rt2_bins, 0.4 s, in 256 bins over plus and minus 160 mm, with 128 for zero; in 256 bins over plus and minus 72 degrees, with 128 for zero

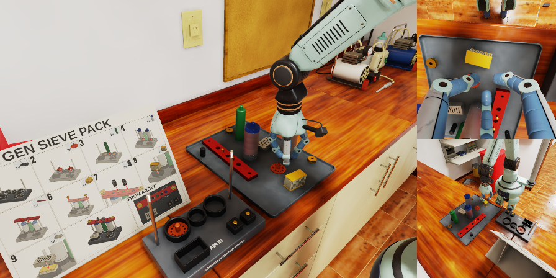R 387 -17 115, -8 -9 -99, 50 86 -11, 26, tips 0 -21 146, 18 10 147, -18 11 146. Base. Camera 98 545 570, 62 -56 -55, -68 -73 -2

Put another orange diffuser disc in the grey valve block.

0 161 92 106 126 128 128 208 128 128 128 128 128 128 128 128 128 128 128 128
